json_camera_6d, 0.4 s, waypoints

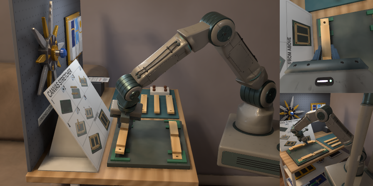R -57 122 1251, -9 63 77, 99 14 1, 29. Camera 1386, 2 -94 -33
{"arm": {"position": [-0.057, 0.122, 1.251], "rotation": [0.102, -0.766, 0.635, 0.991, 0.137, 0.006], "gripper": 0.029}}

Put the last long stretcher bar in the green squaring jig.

{"arm": {"position": [-0.057, 0.124, 1.252], "rotation": [0.101, -0.765, 0.636, 0.990, 0.140, 0.012], "gripper": 0.019}}
